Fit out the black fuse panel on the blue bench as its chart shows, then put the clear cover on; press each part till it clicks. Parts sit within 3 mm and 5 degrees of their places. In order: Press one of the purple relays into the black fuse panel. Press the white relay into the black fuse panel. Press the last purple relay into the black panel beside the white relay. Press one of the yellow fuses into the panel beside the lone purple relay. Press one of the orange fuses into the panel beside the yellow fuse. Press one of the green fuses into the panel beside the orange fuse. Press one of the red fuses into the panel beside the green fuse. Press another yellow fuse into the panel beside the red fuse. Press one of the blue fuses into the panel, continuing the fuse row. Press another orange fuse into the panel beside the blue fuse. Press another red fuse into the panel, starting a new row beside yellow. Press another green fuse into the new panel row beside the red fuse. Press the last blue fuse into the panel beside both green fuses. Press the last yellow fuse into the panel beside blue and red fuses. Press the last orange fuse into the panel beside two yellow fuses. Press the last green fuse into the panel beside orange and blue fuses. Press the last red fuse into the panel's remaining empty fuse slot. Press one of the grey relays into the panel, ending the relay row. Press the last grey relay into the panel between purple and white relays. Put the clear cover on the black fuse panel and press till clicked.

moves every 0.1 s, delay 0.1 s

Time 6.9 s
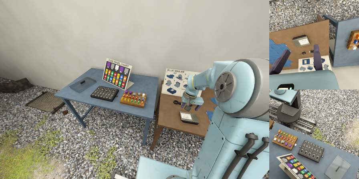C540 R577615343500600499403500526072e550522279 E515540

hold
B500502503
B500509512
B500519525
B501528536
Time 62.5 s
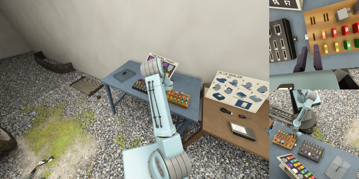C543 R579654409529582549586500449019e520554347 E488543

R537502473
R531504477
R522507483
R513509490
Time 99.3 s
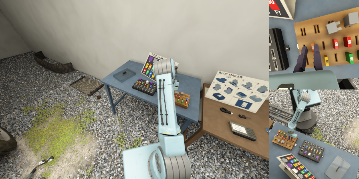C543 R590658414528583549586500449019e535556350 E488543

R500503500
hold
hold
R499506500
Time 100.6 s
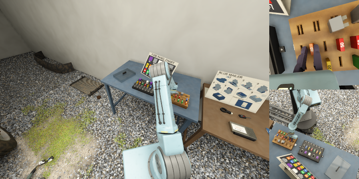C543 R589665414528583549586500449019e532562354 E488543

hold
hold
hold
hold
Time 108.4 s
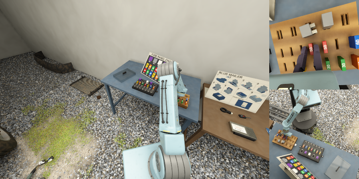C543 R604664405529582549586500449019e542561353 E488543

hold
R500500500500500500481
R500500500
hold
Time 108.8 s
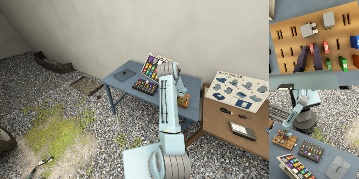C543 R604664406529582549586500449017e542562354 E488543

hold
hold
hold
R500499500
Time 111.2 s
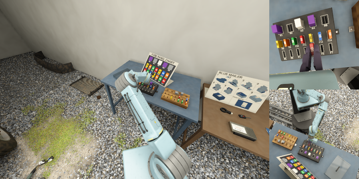C543 R533651437529582549586500449008e485576345 E489543

R452500522
R454500521
R459505518
R469511514
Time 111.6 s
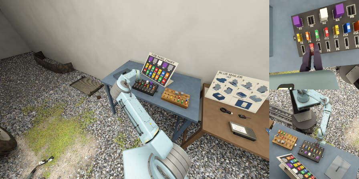C543 R512651447529582549586500449008e477588345 E488543

R482514509
R491516504
R497513501
R499508501
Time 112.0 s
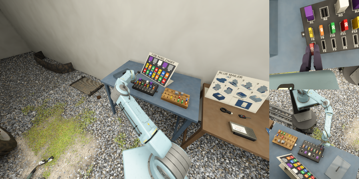C543 R502657451529582549586500449008e476596347 E488543

R500504500
R501502500499500500500
hold
hold
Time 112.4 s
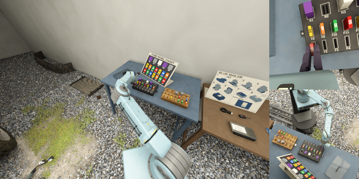C543 R502659451529582549586500449008e476598348 E488543

hold
R500503500
R500506500
R500508500
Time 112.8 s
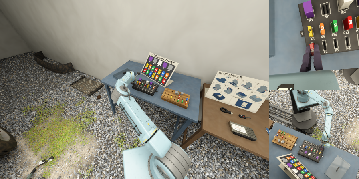C543 R502660451529582549586500449008e476598348 E488543

R500508500
R500509500
R500512500
R500517500
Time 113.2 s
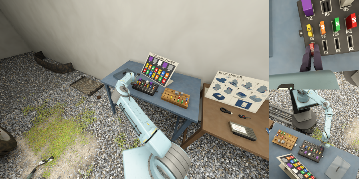C543 R502663452529582549586500449008e476600348 E488543

R500518500
R500520500499500501500
hold
R500510500
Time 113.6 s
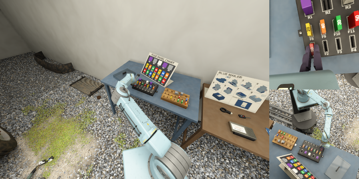C543 R502665452528582550586501449008e476602349 E488543

R500503500
R500500500
R500497500
hold
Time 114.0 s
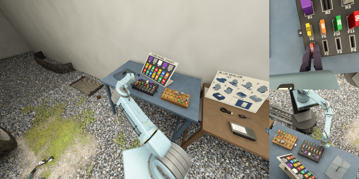C543 R502664451529582550586501449008e476601348 E488543

hold
R500496500500500500511
hold
hold
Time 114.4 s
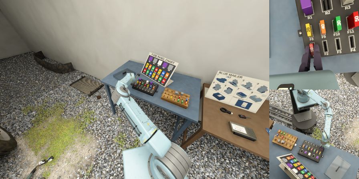C543 R502664451529582549586500449013e476601348 E488543

hold
R500496499
R502486498
R507479495
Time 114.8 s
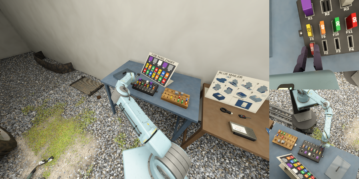C543 R502662451528582549586501449019e476600348 E488543

R515479492
R525485486
R535493480
R542498475
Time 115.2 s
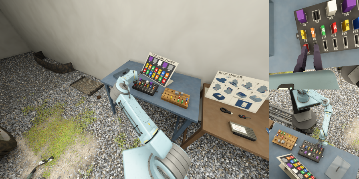C543 R511654446528582549586501449019e476591346 E488543

R546500473
R546500473e521466499
R547500473
R547500473
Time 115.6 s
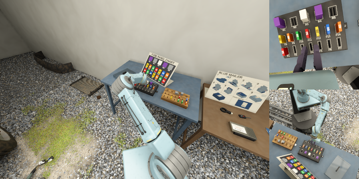C543 R530654435528582549586501449019e482577344 E489543

R545500473
R545500474
R544500475
R538501478
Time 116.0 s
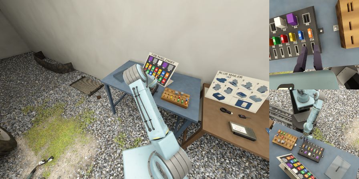C543 R550654423529582549586501449019e498562345 E488543

R528500484
R519501489e553479497
R515501490e558481495
R516498491e550486493
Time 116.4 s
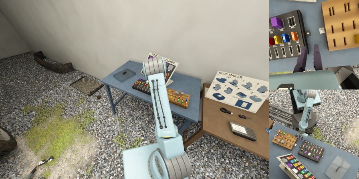C543 R561655417529582549586500449019e521551344 E489543

R514499491e537491494
R517500490e533493494
R528501484e541493491
R537501478e548493487
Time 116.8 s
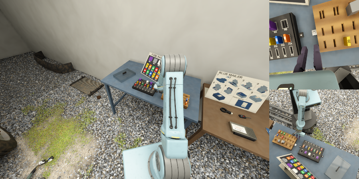C543 R569654412529582549586500449019e540546341 E488543

R542500475e550493483
R545500474e549495481
R547500473e547496479
R546500473e543498478
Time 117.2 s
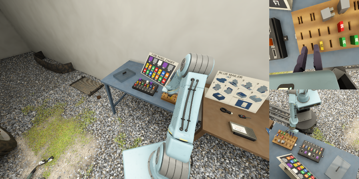C543 R587654401529582549586500449019e560543334 E489543

R540502476
R533505480
R522507488
R513510493e522508493
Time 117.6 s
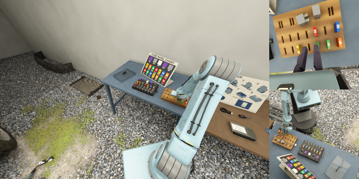C543 R603655392528582549586500449019e577543326 E488543

R505510497e518508496
R502507498e511506499
R500503500
hold
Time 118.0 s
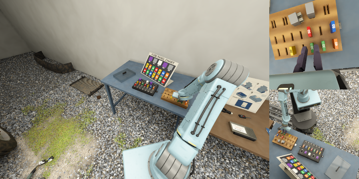C543 R606659390528582549586500449019e584546324 E488543

hold
hold
R499506500
R499511501
R500512501
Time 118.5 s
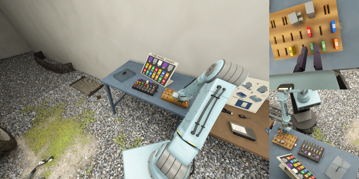C543 R605660391528582549586500449019e585547325 E488543

R500511500
R499508500
R498504501
R498501501
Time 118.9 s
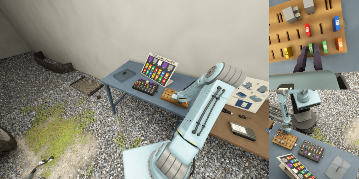C543 R605664391528582549586500449019e588551326 E488543

hold
R500500500500500500481
R500500500
hold
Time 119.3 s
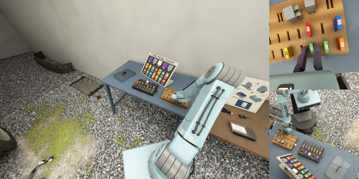C543 R605665391528582549586500449017e588551327 E488543

hold
hold
hold
R500499500
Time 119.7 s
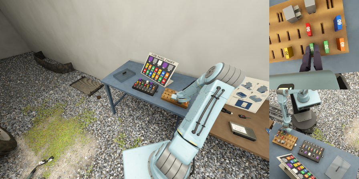C543 R605665391528582549586500449008e588551327 E488543

R500491500
R500482500
R496475502
R491473506
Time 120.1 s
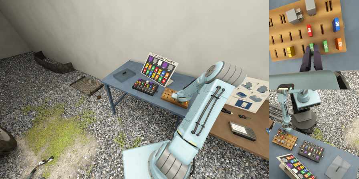C543 R605661391528582549586500449008e585548325 E488543

R481478511
R472487516
R462495523
R457499526
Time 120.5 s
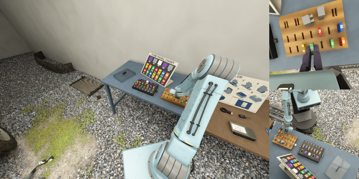C543 R597652396528582549586501449008e573542327 E488543

R454500527
R453500527
R453500527
R453500528e460508515
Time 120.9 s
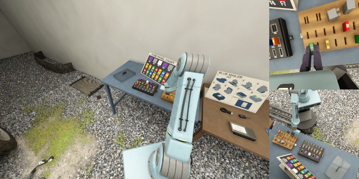C543 R578652407528583549586500449008e553543336 E488543

R453499528e473509512
R455500526e481510511
R453500527e485511511
R453500527e487514513
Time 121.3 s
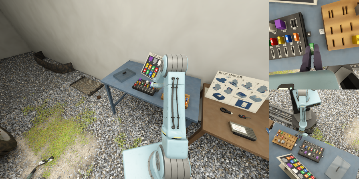C543 R557651419529583549586500449008e539547342 E488543

R453500528501500500500e486515513
R453500527e484517514
R453500527e482519514
R453499528
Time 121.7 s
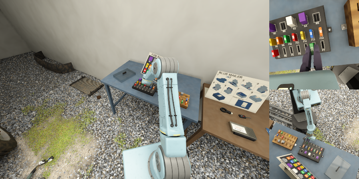C543 R537652431529582549586500449008e533553347 E488543

R454500527500500500500
R457501525
R464506521
R474511516
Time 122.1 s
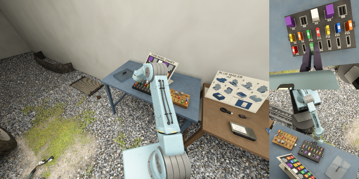C543 R517652442529582549586500449008e525563354 E488543

R485515509
R494515504
R498511501
R499507500
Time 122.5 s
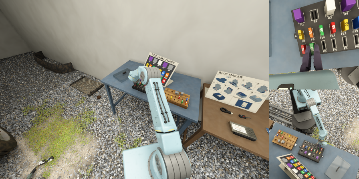C543 R510657447529582549586500449008e520571358 E488543

R500504500
R501502500
hold
hold
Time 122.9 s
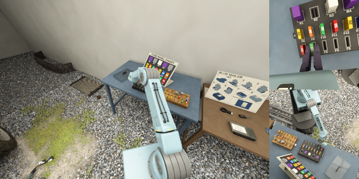C543 R509659447529582549586500449008e519572358 E488543

hold
R500503500
R500506500
R500508500
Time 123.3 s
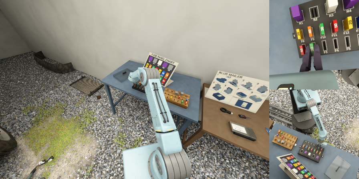C543 R510660447529582549586500449008e519573358 E488543

R500508500
R500509499
R500512500
R501517500499500500500
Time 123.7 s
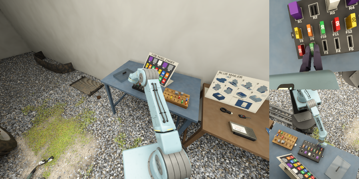C543 R509663447529582550586501449008e519574359 E488543

R501519500
R501520500
hold
R501509500
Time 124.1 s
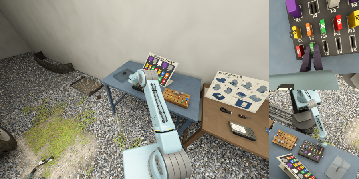C543 R509665447529582550586501449008e518576360 E488543

R501503500
R501499500
R501497500
R501496500
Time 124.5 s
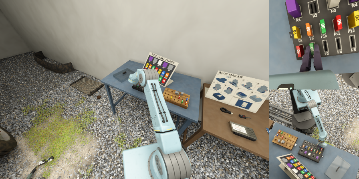C543 R509664447529582549586500449008e518575359 E488543

hold
hold
R501496500500500500511
hold
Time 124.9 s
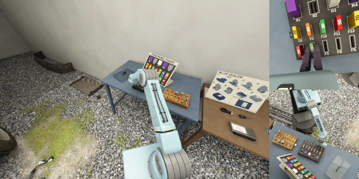C543 R510665447529583549586500449008e519575359 E488543

hold
hold
R500495499
R502485498
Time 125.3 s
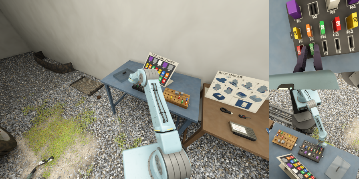C543 R510663447529583549586500449019e519575359 E488543

R507479496
R514480494
R524486489
R535493483
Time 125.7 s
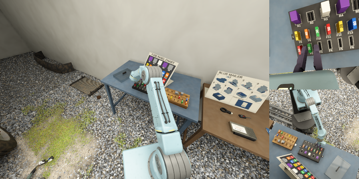C543 R514655445528582549586500449019e522568357 E488543

R544497480
R547499479
R549500478
R547500478e523483489
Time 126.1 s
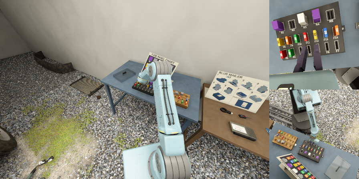C543 R533654436528582549586500449019e530559352 E488543

R549500477
R549501477
R547501478
R548500478
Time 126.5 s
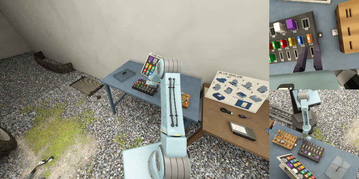C543 R554654426528582549586500449019e539552347 E488543

R549500478
R548500478e518493492
R547500478e532494490
R550500477
